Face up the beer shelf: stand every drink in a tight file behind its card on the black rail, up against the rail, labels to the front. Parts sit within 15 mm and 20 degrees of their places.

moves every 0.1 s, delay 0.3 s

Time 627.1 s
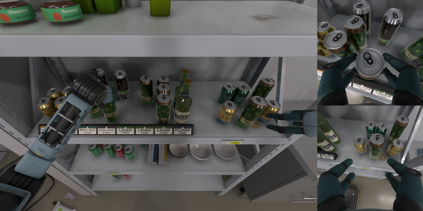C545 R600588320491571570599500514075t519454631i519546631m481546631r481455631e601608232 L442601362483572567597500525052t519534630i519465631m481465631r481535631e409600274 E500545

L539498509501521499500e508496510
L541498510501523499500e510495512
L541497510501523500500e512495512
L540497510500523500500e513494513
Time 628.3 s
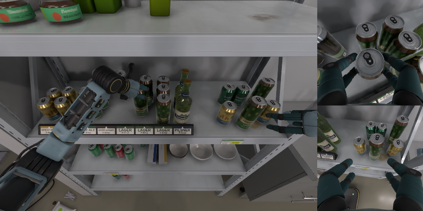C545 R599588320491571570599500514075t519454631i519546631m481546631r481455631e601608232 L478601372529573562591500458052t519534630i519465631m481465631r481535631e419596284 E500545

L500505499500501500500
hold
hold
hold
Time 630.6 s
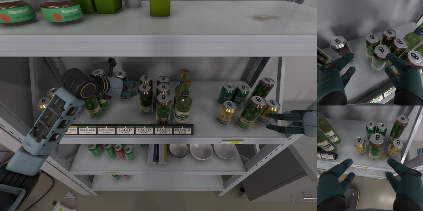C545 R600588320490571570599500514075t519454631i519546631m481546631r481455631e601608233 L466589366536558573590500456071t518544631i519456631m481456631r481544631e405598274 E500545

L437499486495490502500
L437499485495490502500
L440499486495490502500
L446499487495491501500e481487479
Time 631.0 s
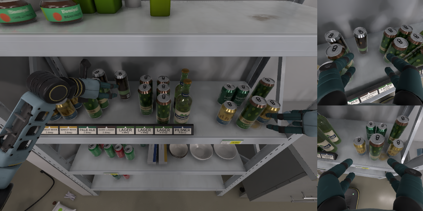C545 R600588320490571570599500514075t519454631i519546631m481546631r481455631e601608233 L443588361527561575594499467071t518543631i519456631m481456631r481544631e395596265 E500545

L457499490496493501500
L468499493498495501500
L481500495499497501500
L491500497
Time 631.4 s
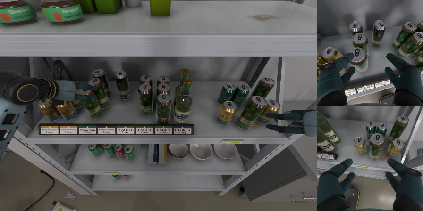C545 R600588320490571570599500514075t519454631i519546631m481546631r481455631e601608233 L425588357519565574597499476071t518543631i519456631m481456631r481544631e387593256 E500545

hold
hold
hold
L501503505t500504500i500497500m500497500r500503500
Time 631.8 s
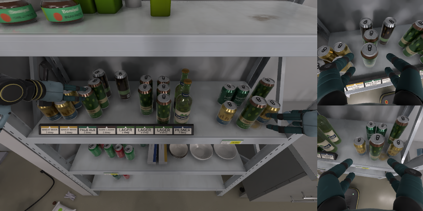C545 R600588321491571570599500514075t519454631i519546631m481546631r481455631e601608233 L415588355514567573598499481071t518543631i519456631m481456631r481544631e385591253 E500545

L502508513499499501500
L504515522498499501500i500497500m500497500
L505521528497499501500
L506527529497500500500
L505529526497500500500
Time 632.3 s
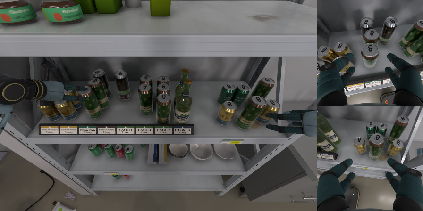C545 R600588321491571570599500514075t519454631i519546631m481546631r481455631e601608233 L414589356514567573598500482073t518545631i519455631m481456631r481545631e385591254 E500545

L504526519
L503521511
L501513505
hold
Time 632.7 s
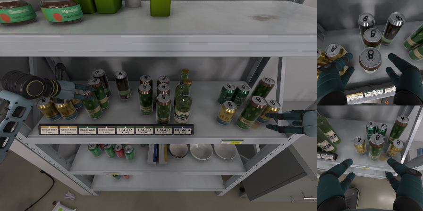C545 R600588320491571570599500514075t519454631i519546631m481546631r481455631e601608233 L416598366513570570598500482078t518547631i519454631m481454631r481547631e390593261 E500545

hold
L500500499
hold
hold
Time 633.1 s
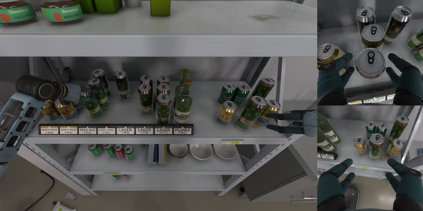C545 R600588320491571570599500514075t519454631i519546631m481546631r481455631e601608233 L417603369513571569598499482078t518547631i519454631m481454631r481547631e392594263 E500545

Lt500489500i500512500m500511500r500488500
hold
Lt500489500i500511500m500511500r500488500
Lt500499500i500502500m500502500r500497500
Lt500493499i500511499m500512499r500488499
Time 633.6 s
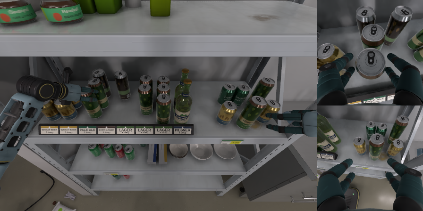C545 R600588320491571570599500514075t519454631i519546631m481546631r481455631e601608233 L417603370513571570598500483068t518542632i519458631m481457631r481542631e392594263 E500545

Lt500486497i500522495m500523495r500477495
Lt500481496i500528493m500529493r500471493
Lm500527493
L500498498500500501500r500472493
L500496499t500484497
L500494499499500501500
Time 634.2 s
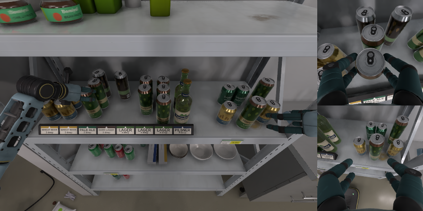C545 R600588320491571570599500514075t519454631i519546631m481546631r481455631e601608233 L417603370513571569598500483054t518535631i519466631m481465631r481536631e392594263 E500545

L500491499
L500491498499500500500
hold
L500494497
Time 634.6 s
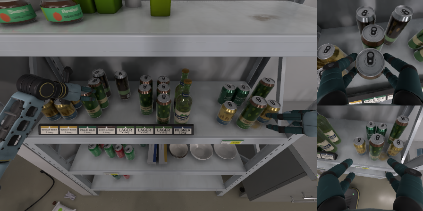C545 R600588320491571570599500514075t519454631i519546631m481546631r481455631e601608232 L417603370512572569598500483053t519535631i519466631m481465631r481535631e392594263 E500545

hold
hold
hold
L508497492500499500500
